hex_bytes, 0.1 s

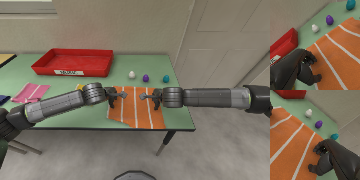R 110 496 353, -5 100 2, 2 -2 100, 43, tips 15 18 124, 21 76 126, 4 76 125, -13 76 122, -28 78 109. L -117 496 365, 5 100 1, -5 2 -100, 43, tips 14 -18 124, 21 -76 125, 4 -76 125, -13 -76 122, -28 -78 109. Base. Head 0 40. Camera 512, 0 74 68, 100 0 0

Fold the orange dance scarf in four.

8007F980E8008008008D78008008008008008008008008008008008008008008007FF8048148008008008DC800800800800800800800800800800800800800800800800800800800800
